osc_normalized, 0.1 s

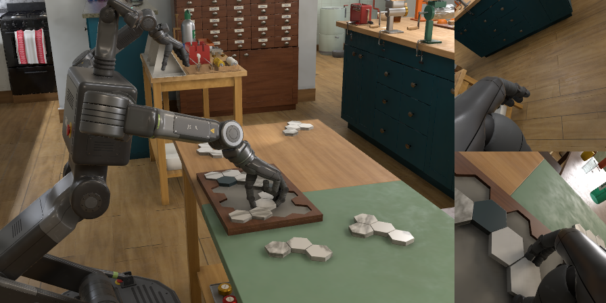R 367 -503 31, -1 -5 -100, 99 -13 -1, 46, tips 15 16 125, 24 78 125, 6 78 125, -10 43 56, -22 41 51. L 439 482 213, 0 -1 -100, -96 -26 0, 96, tips 15 12 123, 21 -106 124, 4 -106 125, -13 -107 122, -28 -104 102. Base. Camera -190 -1654 640, 35 87 -34, 93 -38 -3

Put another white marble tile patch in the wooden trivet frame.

[-0.006, 0.003, -0.009, 0.000, 0.000, 0.000, 0.34, 0.000, 0.000, 0.000, 0.000, 0.000, 0.000, 0.000, 0.000, 0.000, 0.000, 0.000, 0.000, 0.000, 0.000, 0.000, 0.000, 0.000, 0.000, 0.000, 0.000, 0.000, -1.00, 0.000, 0.000, 0.000, 0.000, 0.000, 0.000, 0.000, 0.000, 0.000, 0.000, 0.000, 0.000, 0.000, 0.000, 0.000, 0.000, 0.000, 0.000]
